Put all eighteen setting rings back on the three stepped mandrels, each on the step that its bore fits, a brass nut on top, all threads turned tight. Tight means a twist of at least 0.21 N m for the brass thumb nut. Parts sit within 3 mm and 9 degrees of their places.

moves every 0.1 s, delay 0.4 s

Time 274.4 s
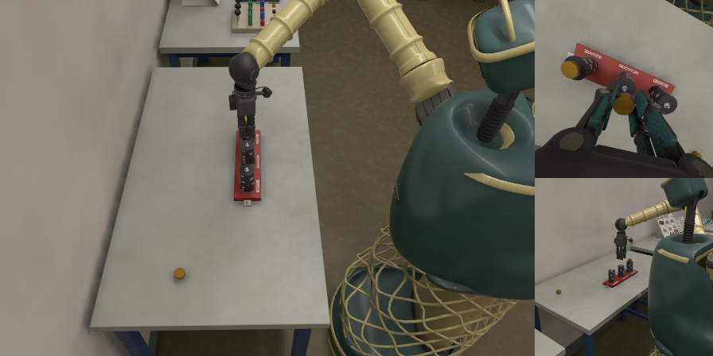C551 R487744503500600500516500401029e568650583

R501510499500498500500
R501505499500520500500e499500500
R500502499499541501500e501494497
R500501499499551500500
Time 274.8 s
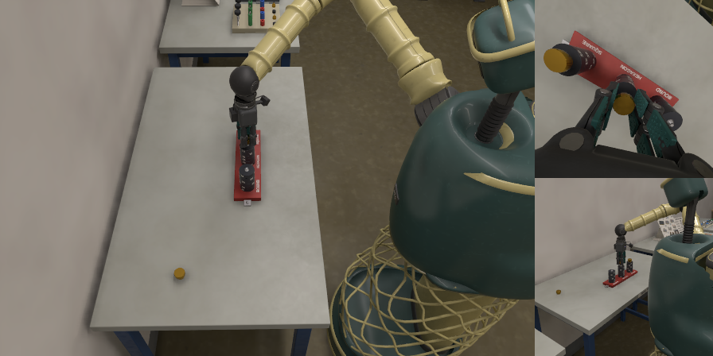C551 R487754503500600500533500405029e565654583

R500501499500554500500
R500501498500554500500e500484489
R500501498500553500500
R500501498500553500500
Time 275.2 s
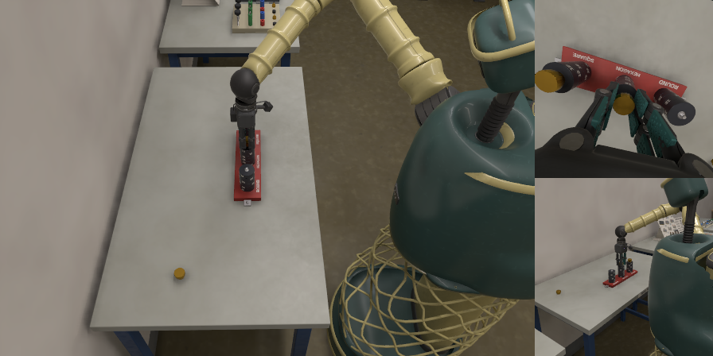C551 R487755503500600500484500401029e565651581

R500502498500554500500e500481485
R500502498500555500500
R500502498499555500500
R500502498500556500500e499477478
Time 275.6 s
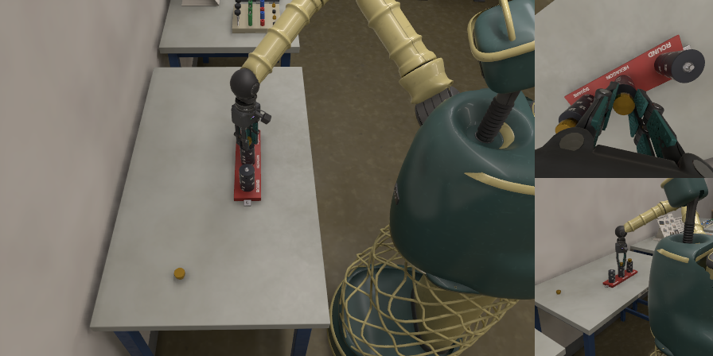C551 R487755503500600500419500442029e565643576

R500502497500556500500
R501502497500556500500
R501502497500556500500e498473468
R501502497500556499500
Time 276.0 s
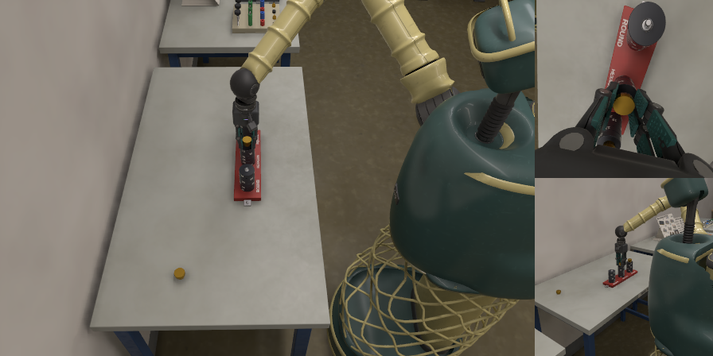C551 R487755503500600500402500520029e565634568

R501502497500556499500
R501503496500557499500e496475459
R501503496500557499500e496478458
R501502496500556500500e496479455
